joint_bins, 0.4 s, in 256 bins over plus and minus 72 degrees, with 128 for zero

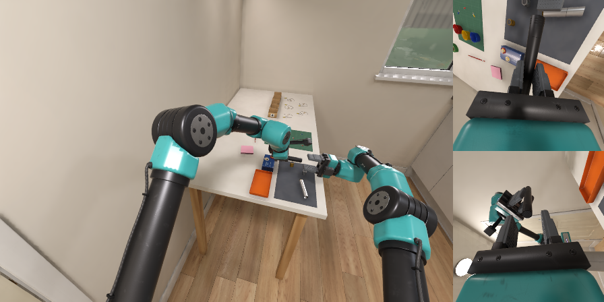R joints 8 71 36 73 100 166, 791 -138 172, -11 99 13, -8 12 -99, 44. L joints -14 50 75 158 -29 -65, 773 -29 197, 49 -24 -84, -87 -5 -50, 19. Camera 54 24 717, 78 22 -59, 27 -96 0

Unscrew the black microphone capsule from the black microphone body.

127 127 130 128 127 129 111 128 128 128 128 128 127 1
